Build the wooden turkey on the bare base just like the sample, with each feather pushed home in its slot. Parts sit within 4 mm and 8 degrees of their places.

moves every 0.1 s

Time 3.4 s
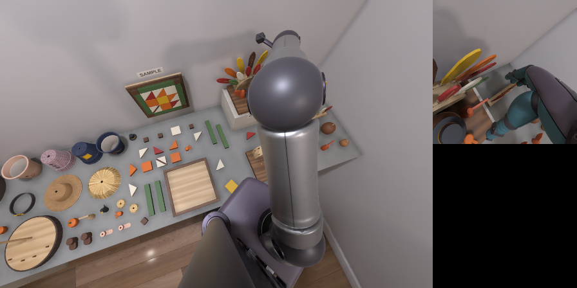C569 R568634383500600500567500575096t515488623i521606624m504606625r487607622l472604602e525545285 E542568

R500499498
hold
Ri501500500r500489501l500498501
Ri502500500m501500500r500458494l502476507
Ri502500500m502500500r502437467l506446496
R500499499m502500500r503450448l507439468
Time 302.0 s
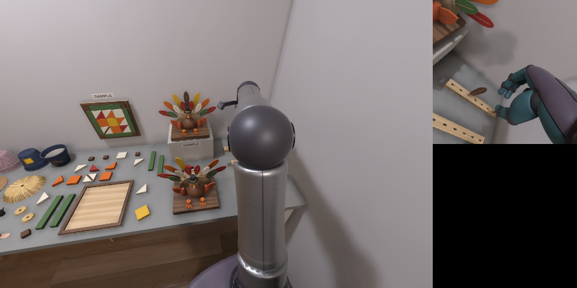C540 R534604419523597511484492598019t515530624i523564626m506564625r490540566l478540559e518539298 E480540

R562514537500499503500
R560522535500499503500
R558529534500499503500
R556534533499499503500
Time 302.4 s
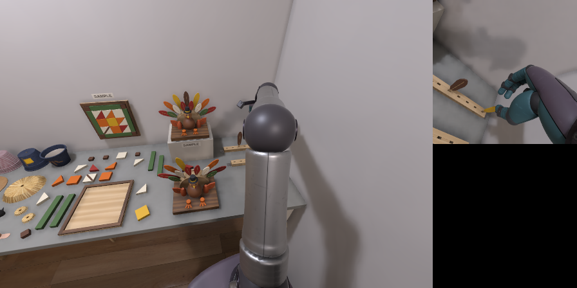C540 R553611431520597511483493598019t515530624i523564626m506564625r490540566l478540559e527545313 E480540

R554537532499499503500
R552539531
R548539528500499502500
R536537520
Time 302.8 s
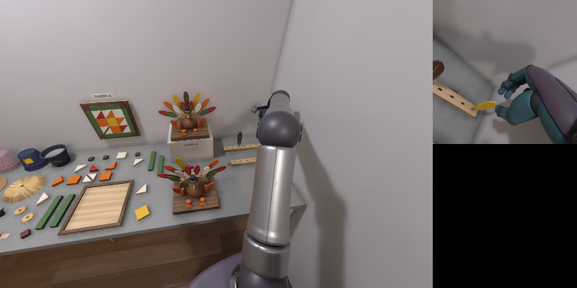C540 R569624441517598509482494598019t515530624i523564626m506564625r490540566l478540559e538556326 E480540

R522532512
R510521505
R503511501
hold
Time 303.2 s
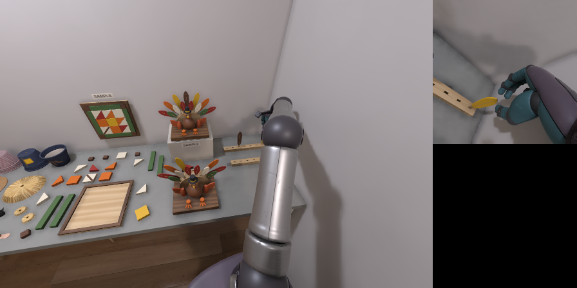C540 R573631443516598510482493598019t515530624i523564626m506564625r490540566l478540559e543562331 E480540

R500501499500500500500
hold
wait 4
R498498498
hold
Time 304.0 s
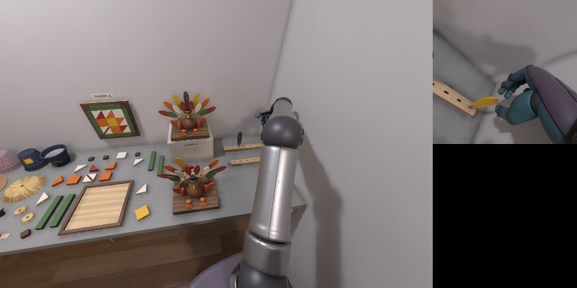C540 R573631443516598510482493598019t515530624i523564626m506564625r490540566l478540559e543562331 E480540

hold
hold
hold
R499505501500500501500
R499511502
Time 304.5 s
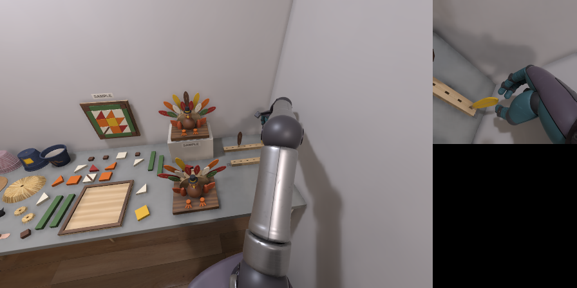C540 R573631443516598510482493598019t515530624i523564626m506564625r490540566l478540559e543562331 E480540

R499519502e499508507
R499522501
R499523500
R500522499
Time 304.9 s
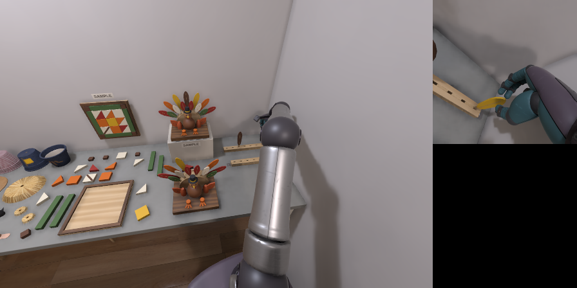C540 R572638444515598510482493598019t515530624i523564626m506564625r490540566l478540559e543564333 E480540

R500515499
hold
hold
hold
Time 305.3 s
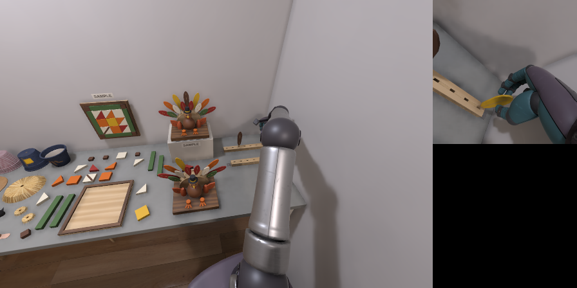C540 R572642444515598510482493598019t515530624i523564626m506564625r490540566l478540559e543565334 E480540

Rt500505500i500495500m500495500
hold
Ri500494500m500495500
Rt500504500i500494500m500495500
